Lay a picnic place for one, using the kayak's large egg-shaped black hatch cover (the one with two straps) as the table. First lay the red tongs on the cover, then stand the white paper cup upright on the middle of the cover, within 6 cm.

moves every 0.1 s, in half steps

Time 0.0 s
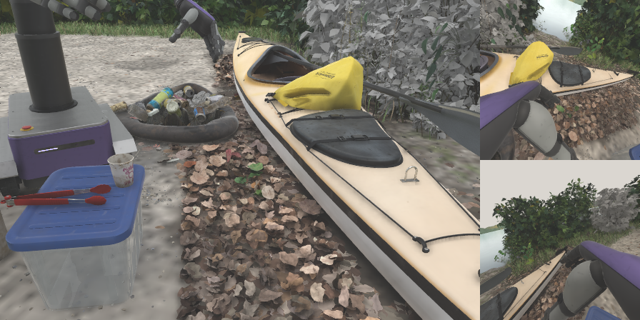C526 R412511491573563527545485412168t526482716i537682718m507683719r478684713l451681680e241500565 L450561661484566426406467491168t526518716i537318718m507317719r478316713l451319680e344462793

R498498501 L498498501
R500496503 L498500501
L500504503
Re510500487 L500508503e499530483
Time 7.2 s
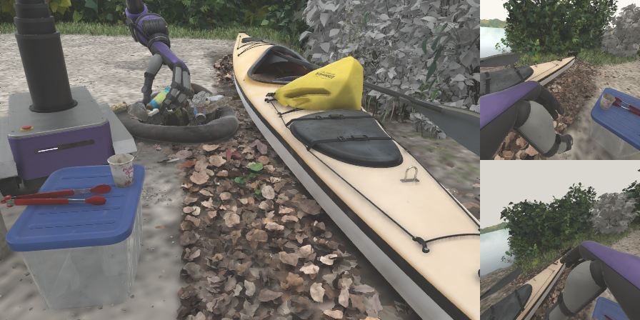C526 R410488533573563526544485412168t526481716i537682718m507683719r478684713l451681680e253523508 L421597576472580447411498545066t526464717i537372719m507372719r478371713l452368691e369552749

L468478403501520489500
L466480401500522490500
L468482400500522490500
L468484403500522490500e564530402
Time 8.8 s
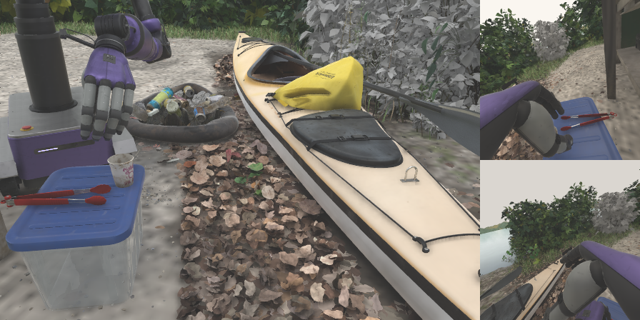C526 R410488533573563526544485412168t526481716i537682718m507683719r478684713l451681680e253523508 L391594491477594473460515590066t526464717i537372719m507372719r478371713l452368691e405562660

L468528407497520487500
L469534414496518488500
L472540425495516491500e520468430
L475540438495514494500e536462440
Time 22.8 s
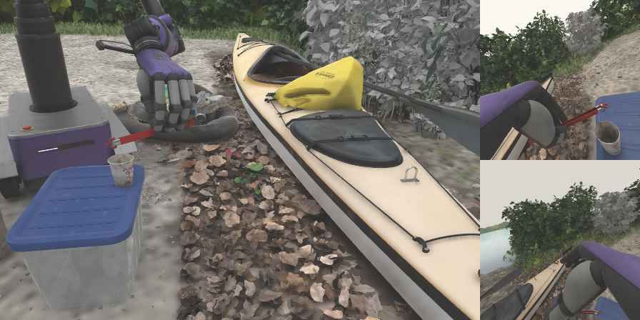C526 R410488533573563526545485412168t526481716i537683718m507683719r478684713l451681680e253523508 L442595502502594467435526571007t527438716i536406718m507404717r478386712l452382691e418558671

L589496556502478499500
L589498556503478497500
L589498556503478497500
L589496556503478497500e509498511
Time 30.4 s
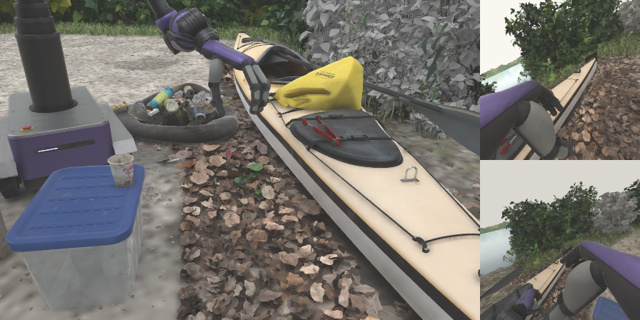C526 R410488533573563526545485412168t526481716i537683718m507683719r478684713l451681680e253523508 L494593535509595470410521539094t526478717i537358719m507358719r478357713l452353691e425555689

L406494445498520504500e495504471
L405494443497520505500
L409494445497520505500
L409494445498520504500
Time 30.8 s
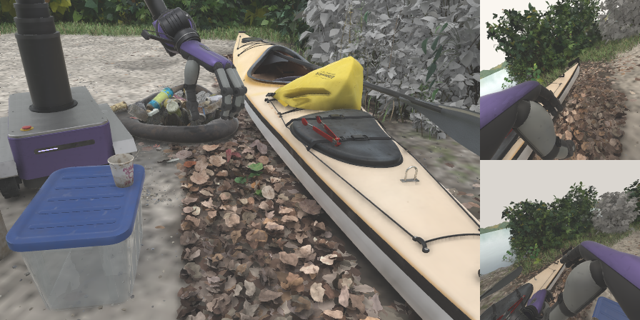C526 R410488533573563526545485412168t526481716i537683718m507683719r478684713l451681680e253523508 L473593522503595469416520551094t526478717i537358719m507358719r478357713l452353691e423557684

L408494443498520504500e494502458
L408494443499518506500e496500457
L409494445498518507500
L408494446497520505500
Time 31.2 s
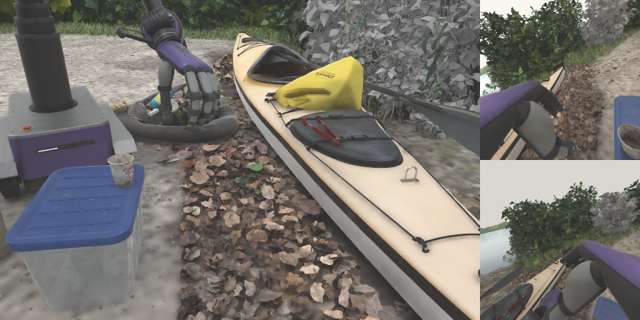C526 R410488533573563526545485412168t526481716i537682718m507683719r478684713l451681680e253523508 L451592510496595469424517563094t526478717i537358719m507358719r478357713l452353691e420558676

L409494445498520504500
L409498445498518504500e487500449
L409502445498516504500e485500450
L410510447498516504500e479502452
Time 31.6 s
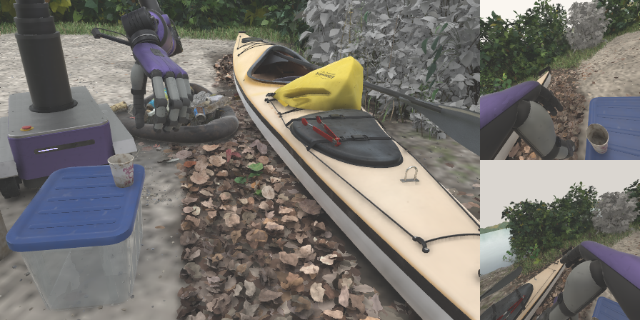C526 R410488533573563526545485412168t526481716i537682718m507683719r478684713l451681680e253523508 L433592499491595470432516571094t526478717i537358719m507358719r478357713l452353691e416558666

L414518448498514504500e475502453
L426526457497510503500
L440530464497506503500
L454532475
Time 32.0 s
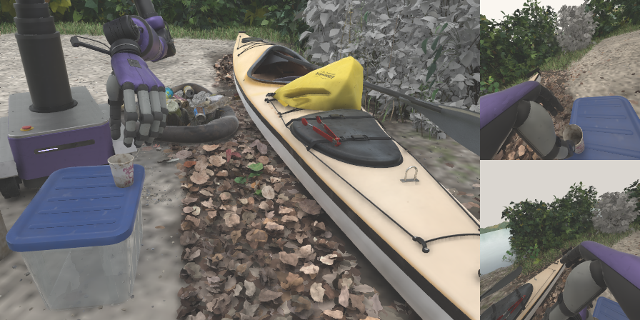C526 R410488533573563526545485412168t526481716i537682718m507683719r478684713l451681680e253523508 L415599489487595472438514577094t526478717i537358719m507358719r478357713l452353691e410559658

L472530484496502501500e497498487
L487518493e512494496
Le507496497
hold
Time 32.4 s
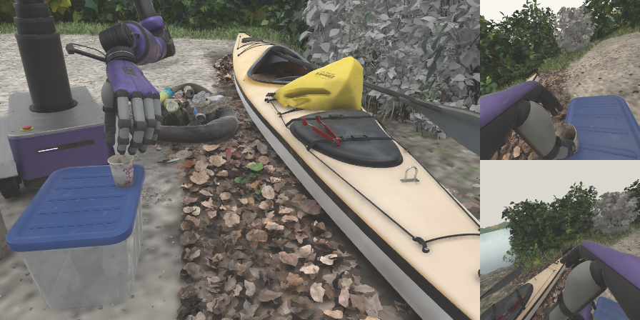C526 R410488533573563526545485412168t526481716i537682718m507683719r478684713l451681680e253523508 L412603487487595470438516577094t526478717i537358719m507358719r478357713l452353691e410559657

L500498503
L498504501
L500528500
L500554500
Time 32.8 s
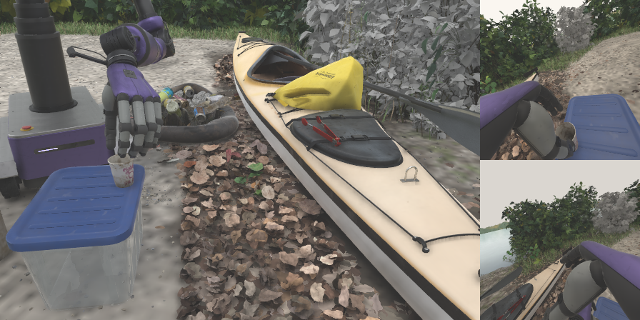C526 R410488533573563526545485412168t526481716i537683718m507683719r478684713l451681680e253523508 L412605487486594470438515577094t526478717i537358719m507358719r478357713l452353691e409559658

L498566501
L500560503e489504496
L500548503e495500497
L503536503e508496494
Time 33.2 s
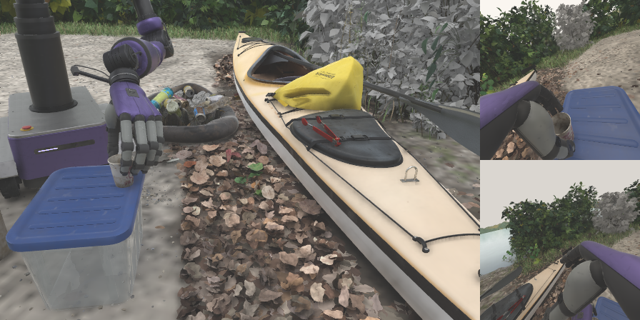C526 R410488533573563526545485412168t526481716i537683718m507683719r478684713l451681680e253523508 L412619487486594470439515577094t526478717i537358719m507358719r478357713l452353691e407560659

L501518502e511496491
L501504502e504496489
Le498496488
hold
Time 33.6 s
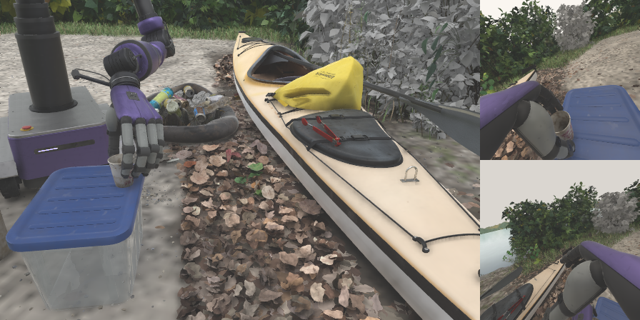C526 R410488533573563526545485412168t526481716i537682718m507683719r478684713l451681680e253522508 L412621487486594470438516577094t526478717i537358719m507358719r478357713l452353691e409560659

Lt500495500i500504500m500504500r500504500l500505500
Li500505500m500505500r500505500l500506500
Lt500495500i500505500m500505500r500505500l500506500
Lt500496500i500505500m500505500r500505500l500506500
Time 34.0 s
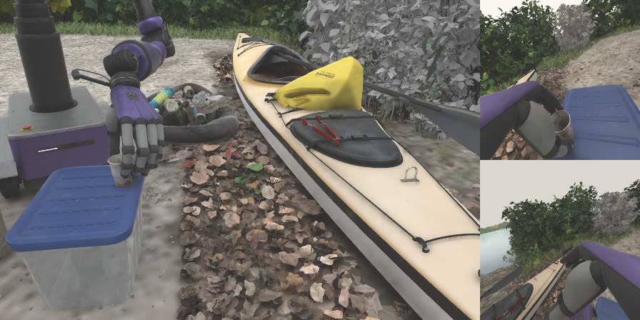C526 R410488533573563526545485412168t526481716i537682718m507683719r478684713l451681680e253523508 L412621487486594470438516577083t526473717i537363719m507364719r478362713l452360691e409560659

Li500505500m500505500r500505500l500506500
Lt500497500i500505500m500505500r500505500l500506500
Lt500497500i500505500m500505500r500505500l500506500
Lt500496500i500505500m500505500r500505500l500506500
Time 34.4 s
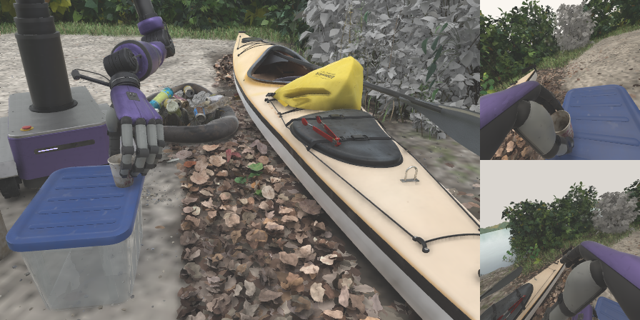C526 R410488533573563526545485412168t526481716i537682718m507683719r478684713l451681680e253523508 L412621487486594470438516577072t526469717i537370719m507371719r478369713l452369691e409560659

Li500505500m500505500r500505500l500506500
Lt500496500i500505500m500505500r500505500l500505500
Li500505500m500505500r500505500l500505500
Lt500496500i500504500m500505500r500505500l500505500
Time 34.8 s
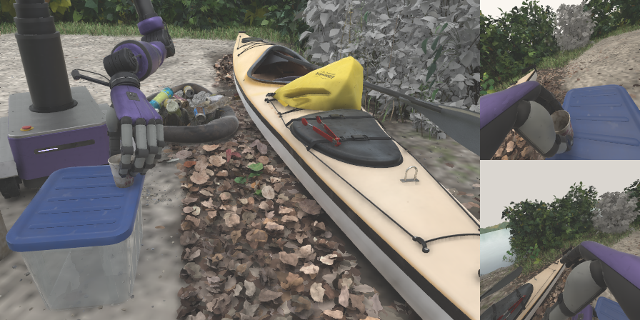C526 R410488533573563526545485412168t526481716i537683718m507683719r478684713l451681680e253523508 L412621487486594470438516577061t526465717i537377719m507377719r478376713l452376691e409560659

Lt500496500i500504500m500505500r500505500l500505500
Lt500501500i501500500m500505500r500505500l500505500
Li500499500m500505500r500505500l500505500
Lt500496500i500502500m500499500l500501500
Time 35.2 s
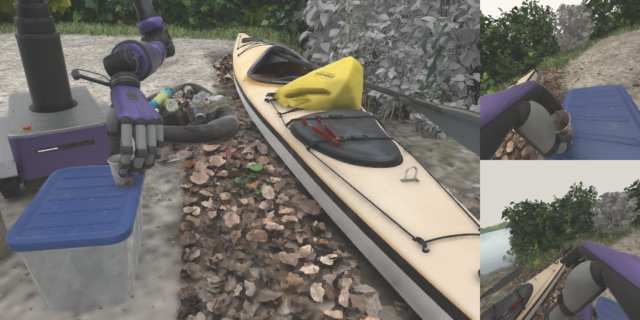C526 R410488533573563526545485412168t526481716i537682718m507683719r478684713l451681680e253523508 L412621487486594470438516577060t526466717i537377719m507382719r479382713l452382691e409560659

Lt500493500l500499500
Lm500499500
L498496501t500495499i500504499m500503499r500502500l500501500
L498480501i500505499m500504499r500503500
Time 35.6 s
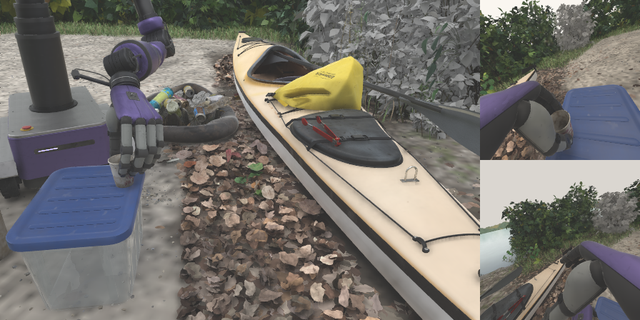C526 R410488533573563526545485412168t526481716i537682718m507683719r478684713l451681680e253523508 L412621487486594470438515577056t526462717i537379719m507381719r479384713l452382691e409560659

L500460503t500495499
L504440502
L507432502e523488484
L516438507e531486488
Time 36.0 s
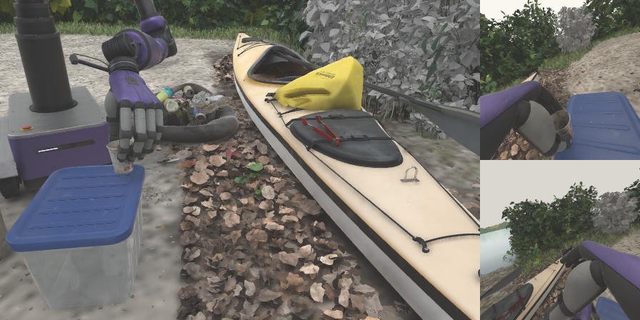C526 R410488533573563526545485412168t526481716i537683718m507683719r478684713l451681680e253523508 L413610487487594469438516577055t526462717i537380719m507382719r479386713l452382691e411559659

L526452513e531486493
L519474511e522490492
L508490504501500502500
hold
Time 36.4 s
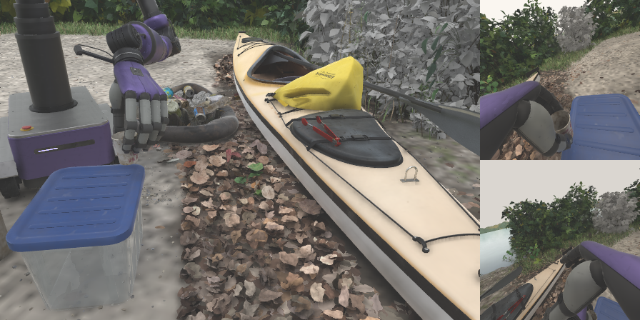C526 R410488533573563526545485412168t526481716i537682718m507683719r478684713l451681680e253523508 L417604489486594470438515577054t526461717i537380719m507382719r479386713l452382691e415558660

hold
hold
L498498501
L516496510500498500500
